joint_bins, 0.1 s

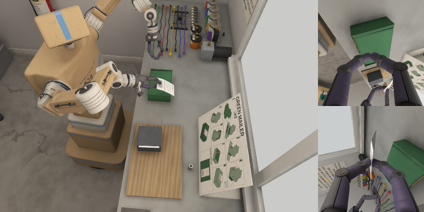R joints 129 14 -105 127 -60 -39 3, 476 -28 194, 79 40 -46, -47 -8 -88, 0, tips 0 -6 145, 0 6 146. L joints 144 42 -125 113 -46 28 -14, 429 189 161, 22 -41 -89, 97 -1 24, 0, tips 0 7 145, 0 -6 146. Torso joints 363. Base. Camera 585 -744 1101, -8 54 -84, 99 17 2

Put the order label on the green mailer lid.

128 128 128 128 128 128 128 0 128 128 128 128 128 128 128 128 128 128 128 128 128 0 128 128 128 128 128 128 128 122 147 125
